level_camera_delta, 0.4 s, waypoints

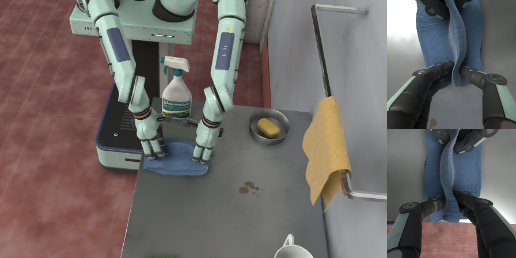R -57 1120 843, 29 96 -6, -8 -4 -100, 12, tips 0 -23 176, 15 7 178, -15 17 176. L 78 1121 826, -14 99 0, 12 2 99, 9, tips 0 27 176, 15 -2 177, -15 -7 176. Camera 2033, 4 77 64, 100 -5 0

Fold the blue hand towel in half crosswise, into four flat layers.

R498469502500500500488t500510497i500490496m500497499 L500467499500500500491t500492498i500507497m500503499
